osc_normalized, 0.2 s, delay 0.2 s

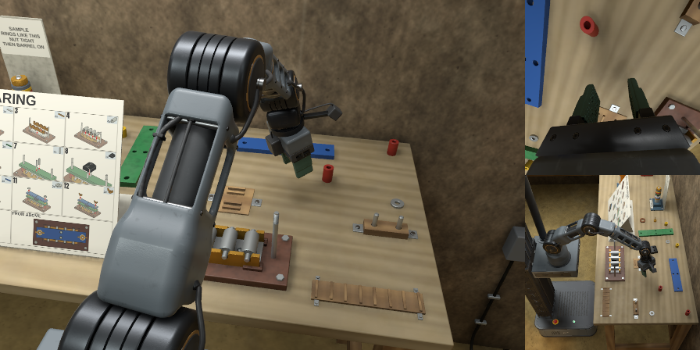R 629 -138 947, 16 -26 -95, -84 -54 1, 46. Base. Camera -189 -148 1522, 80 8 -60, 13 -99 3

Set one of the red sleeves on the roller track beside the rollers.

[0.143, -0.135, -0.047, -0.065, -0.063, 0.107, 0.01, 0.000, 0.000, 0.000]
